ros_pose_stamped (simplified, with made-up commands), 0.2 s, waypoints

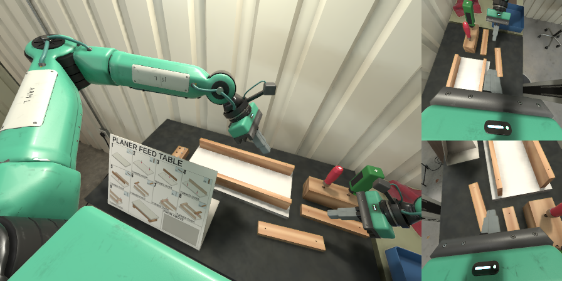R 476 -234 140, 0 67 -74, 100 -1 0, 0. L 483 18 326, -1 -67 -74, -100 2 0, 0. Base. Head 23 44. Camera 131 31 663, 66 29 -69, 39 -92 0
right_pose: {position: {x: 0.4756, y: -0.2336, z: 0.1400}, orientation: {x: -0.664, y: -0.655, z: -0.256, w: 0.256}}
right_gripper: {position: 0.0000}
left_pose: {position: {x: 0.4830, y: 0.0180, z: 0.3264}, orientation: {x: 0.654, y: -0.665, z: 0.253, w: 0.256}}
left_gripper: {position: 0.0000}
base: {forward: 0.0000, left: 0.0000, turn_left: 0.000}
head: {pan: 0.405, tilt: 0.762}

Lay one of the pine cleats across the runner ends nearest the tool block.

right_pose: {position: {x: 0.4663, y: -0.2207, z: 0.1295}, orientation: {x: -0.660, y: -0.659, z: -0.256, w: 0.256}}
right_gripper: {position: 0.0269}
left_pose: {position: {x: 0.4830, y: 0.0178, z: 0.3263}, orientation: {x: 0.654, y: -0.665, z: 0.254, w: 0.257}}
left_gripper: {position: 0.0003}
base: {forward: 0.0000, left: -0.0002, turn_left: 0.000}
